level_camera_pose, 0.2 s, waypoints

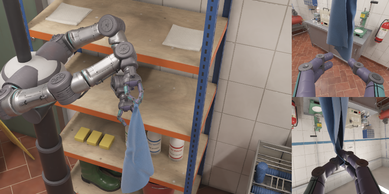R -22 766 846, 20 34 -92, 98 0 21, 0, tips 0 0 96, 8 2 98, -8 0 98. L -51 988 976, 20 30 -93, -98 0 -21, 21, tips 0 17 96, 8 -16 96, -8 -16 96. Camera 2342, 0 66 75, 100 -1 0
R494692462520534408598500521000t500500500i500500500m500500500 L487747494520530407402500479021t500500500i500500500m500500500

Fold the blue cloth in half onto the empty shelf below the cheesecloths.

R494692462520534408598500521001t500515490i500485492m500487493
